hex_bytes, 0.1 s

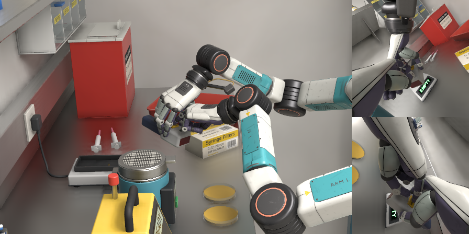R -37 610 1469, -32 94 12, -65 -13 -75, 45, tips 17 16 123, 21 76 123, 4 76 123, -13 68 119, -27 70 108. L 10 617 1428, -42 89 19, 78 46 -43, 0, tips 33 -78 94, 29 -109 117, 5 -29 74, -8 -26 68, -19 -28 64. Camera 1655, -2 36 93, 100 4 0

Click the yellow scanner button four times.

800800800800800800AB97FF80080D80080080080681180980C7A97F68008008007FE80A855800800800FFF800800800800800800800800800800800800800800800
